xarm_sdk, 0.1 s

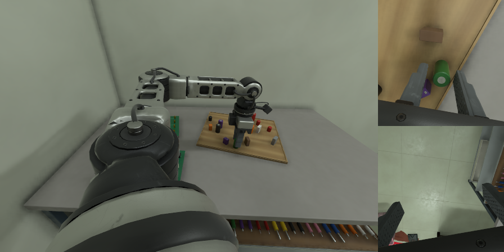R 353 -196 374, 0 0 -100, 0 100 0, 110. L 386 455 43, 0 0 -100, -41 -91 -1, 37. Base. Head 72 33. Camera 68 85 407, 26 79 -55, 95 -31 0
right.set_servo_cartesian([352.6, -196.2, 374.2, 180.0, 0.0, -180.0])
right.set_gripper_position(850)
left.set_servo_cartesian([386.5, 454.6, 42.9, -179.7, -0.1, -24.4])
left.set_gripper_position(286)
base.move(0.0, 0.0, 0.0)
head.move(71.9, 33.4)

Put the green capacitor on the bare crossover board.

left.set_servo_cartesian([386.4, 454.7, 43.8, -179.7, -0.2, -24.4])
left.set_gripper_position(0)
